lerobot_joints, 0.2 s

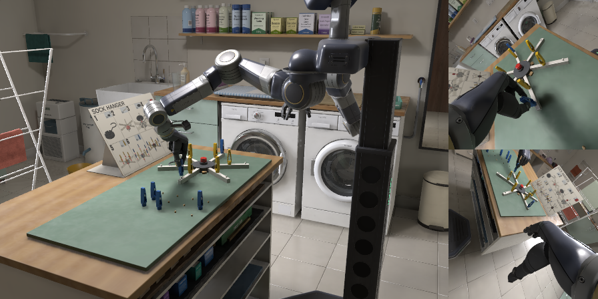R joints 107 43 -50 111 86 -116 -53, 270 -402 172, 0 0 -100, 71 71 0, 96, tips 15 -12 123, 21 106 124, 4 106 125, -13 107 122, -28 104 102. L joints -15 97 124 64 -86 -91 -137, 534 186 97, -1 -2 -100, 0 100 -2, 3, tips 15 -34 124, 16 -58 126, 7 -45 64, -10 -43 57, -22 -42 52. Torso joints 614. Base. Camera -252 1441 603, 42 -86 -30, -90 -43 -1
{"right_j1.pos": 106.5, "right_j2.pos": 43.3, "right_j3.pos": -49.8, "right_j4.pos": 111.1, "right_j5.pos": 86.0, "right_j6.pos": -115.6, "right_j7.pos": -53.0, "right_grip.pos": 100, "right_thumb_x.pos": 14.9, "right_thumb_y.pos": -12.0, "right_thumb_z.pos": 123.1, "right_index_x.pos": 21.1, "right_index_y.pos": 105.7, "right_index_z.pos": 124.2, "right_middle_x.pos": 4.0, "right_middle_y.pos": 106.3, "right_middle_z.pos": 125.3, "right_ring_x.pos": -12.5, "right_ring_y.pos": 106.7, "right_ring_z.pos": 121.6, "right_little_x.pos": -28.1, "right_little_y.pos": 104.4, "right_little_z.pos": 102.2, "left_j1.pos": -15.1, "left_j2.pos": 97.1, "left_j3.pos": 124.0, "left_j4.pos": 64.0, "left_j5.pos": -85.7, "left_j6.pos": -91.3, "left_j7.pos": -137.4, "left_grip.pos": 3, "left_thumb_x.pos": 15.0, "left_thumb_y.pos": -33.9, "left_thumb_z.pos": 124.3, "left_index_x.pos": 15.7, "left_index_y.pos": -58.0, "left_index_z.pos": 125.8, "left_middle_x.pos": 6.7, "left_middle_y.pos": -45.0, "left_middle_z.pos": 63.8, "left_ring_x.pos": -10.1, "left_ring_y.pos": -42.6, "left_ring_z.pos": 56.6, "left_little_x.pos": -22.1, "left_little_y.pos": -41.6, "left_little_z.pos": 51.6, "t1.pos": 613.7, "forward.pos": 0.0, "left.pos": 0.0, "turn_left.pos": 0.0}

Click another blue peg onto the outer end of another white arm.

{"right_j1.pos": 106.5, "right_j2.pos": 43.3, "right_j3.pos": -49.8, "right_j4.pos": 111.1, "right_j5.pos": 86.0, "right_j6.pos": -115.6, "right_j7.pos": -53.0, "right_grip.pos": 100, "right_thumb_x.pos": 14.9, "right_thumb_y.pos": -12.0, "right_thumb_z.pos": 123.1, "right_index_x.pos": 21.1, "right_index_y.pos": 105.6, "right_index_z.pos": 124.2, "right_middle_x.pos": 3.9, "right_middle_y.pos": 106.3, "right_middle_z.pos": 125.3, "right_ring_x.pos": -12.6, "right_ring_y.pos": 106.7, "right_ring_z.pos": 121.6, "right_little_x.pos": -28.2, "right_little_y.pos": 104.3, "right_little_z.pos": 102.2, "left_j1.pos": -15.1, "left_j2.pos": 96.7, "left_j3.pos": 124.1, "left_j4.pos": 63.8, "left_j5.pos": -85.5, "left_j6.pos": -91.1, "left_j7.pos": -137.5, "left_grip.pos": 0, "left_thumb_x.pos": 16.0, "left_thumb_y.pos": -40.9, "left_thumb_z.pos": 122.3, "left_index_x.pos": 16.9, "left_index_y.pos": -50.4, "left_index_z.pos": 123.5, "left_middle_x.pos": 6.6, "left_middle_y.pos": -44.7, "left_middle_z.pos": 63.4, "left_ring_x.pos": -9.9, "left_ring_y.pos": -43.3, "left_ring_z.pos": 55.8, "left_little_x.pos": -21.0, "left_little_y.pos": -40.7, "left_little_z.pos": 51.2, "t1.pos": 613.7, "forward.pos": 0.0, "left.pos": -0.2, "turn_left.pos": 0.0}
